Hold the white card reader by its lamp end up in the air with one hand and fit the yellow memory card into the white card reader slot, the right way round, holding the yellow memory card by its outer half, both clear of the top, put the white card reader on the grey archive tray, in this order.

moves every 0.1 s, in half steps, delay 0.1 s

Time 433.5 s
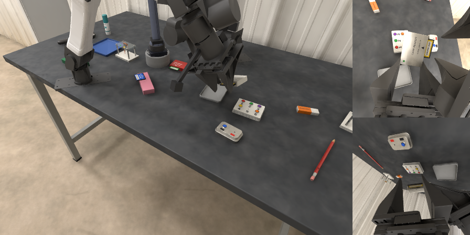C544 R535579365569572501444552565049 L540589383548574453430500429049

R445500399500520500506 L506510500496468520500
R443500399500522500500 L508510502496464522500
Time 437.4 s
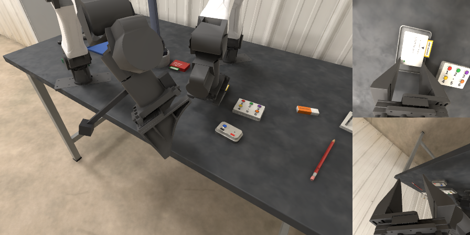C544 R498579315562572470478553582055 L535607396519592534590498456049

hold
L501502502
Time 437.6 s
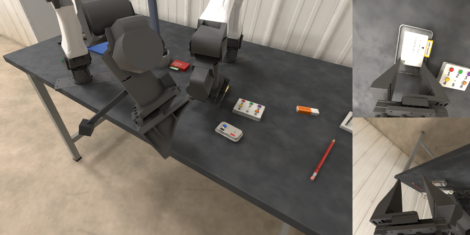C544 R498579315562572470478553582055 L535608396519592534590498456049

hold
hold
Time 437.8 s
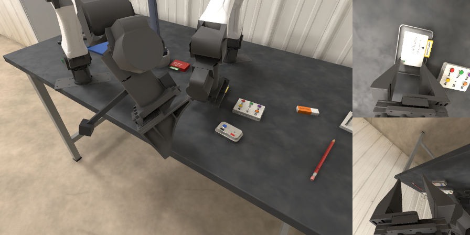C544 R498579315562572470478553582055 L535608396519592535590498456049

L499502502500500500510
L499502502500500500509
hold
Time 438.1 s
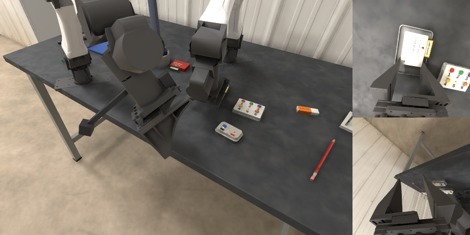C544 R498579315562572470478553582055 L535608396519592535590498456059

L500500500
L500498500
L498492499
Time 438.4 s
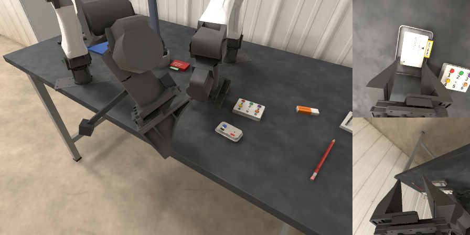C544 R498579315562572470478553582055 L535608396519592535590498456058

L499484498
L501468498
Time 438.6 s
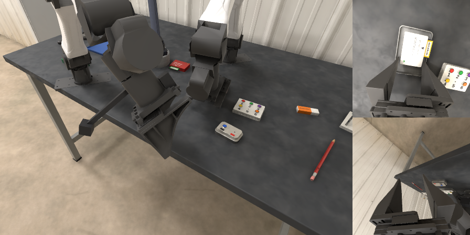C544 R498579315562572470478553582055 L535607396519592535590498456058

L501454502
L505438512493500502500
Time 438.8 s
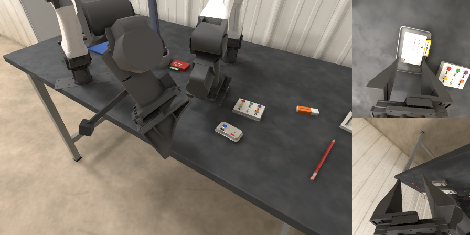C544 R498579315562572470478553582055 L535603396519592534590498456058

L509428521486500506500
L514424531481498509500
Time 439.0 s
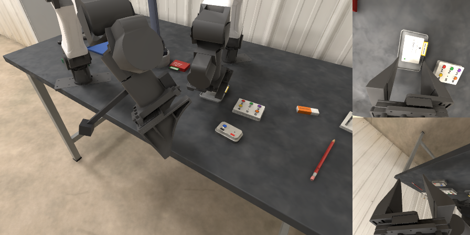C544 R498579315562572470478553582055 L536596398517594530590498456058

L516432540479500509500
L516448538486500504500
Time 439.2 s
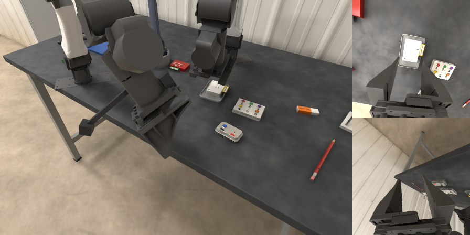C544 R498579315562572470478553582055 L537590401514596523590497457058

L514462531
L507478521
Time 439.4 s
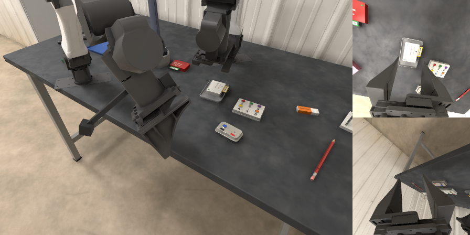C544 R498579315562572470478553582055 L538586404514597521590497457058

hold
hold
